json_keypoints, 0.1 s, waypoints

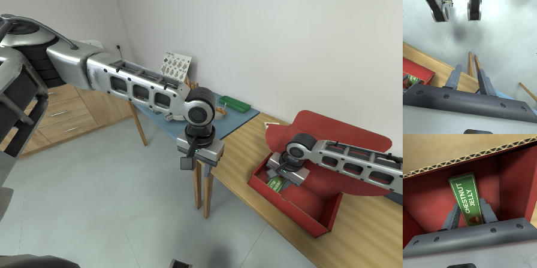R 464 -201 778, 6 -4 -100, 57 82 0, 44. L 352 79 922, 0 0 -100, 26 96 0, 38. Base. Camera 122 20 1260, 74 18 -64, 24 -97 0
{"right": {"points": [457.4, -196.5, 897.9, 445.7, -227.7, 778.2, 482.5, -174.8, 778.2]}, "left": {"points": [352.6, 78.8, 1042.2, 359.7, 107.4, 922.3, 344.4, 51.0, 922.2]}, "base": [0.0, 0.0, 0.000]}

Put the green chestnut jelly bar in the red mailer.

{"right": {"points": [457.4, -196.7, 898.8, 442.4, -232.9, 779.1, 485.5, -169.8, 779.0]}, "left": {"points": [352.7, 78.9, 1042.0, 359.9, 107.4, 922.1, 344.6, 51.0, 922.0]}}
